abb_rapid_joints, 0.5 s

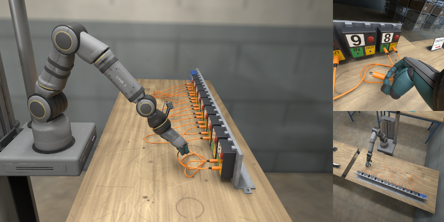R joints 19 20 7 117 -13 6 63, 534 -66 914, 26 43 -86, 62 -76 -19, 0, tips 14 28 90, 16 43 91, 6 37 55. Torso joints 539. Base. Camera 440 -879 1422, 4 92 -40, 100 -3 3
MoveAbsJ [18.7,20.0,7.4,117.3,-13.0,6.5,62.6], vmax, fine, tool0;
g_MoveTo 0.0;
Set_thumb [14.3,28.3,90.2];
Set_index [15.9,43.4,91.4];
Set_middle [5.7,37.5,55.4];
Set_torso [539.1];
Set_base [0.0,0.0,0.0];

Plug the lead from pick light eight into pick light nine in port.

MoveAbsJ [-32.2,30.1,-34.6,107.6,-21.0,23.8,119.7], vmax, fine, tool0;
Set_thumb [14.7,32.1,88.9];
Set_index [16.5,40.2,89.8];
Set_middle [5.7,37.6,55.5];
Set_base [0.2,0.0,0.0];
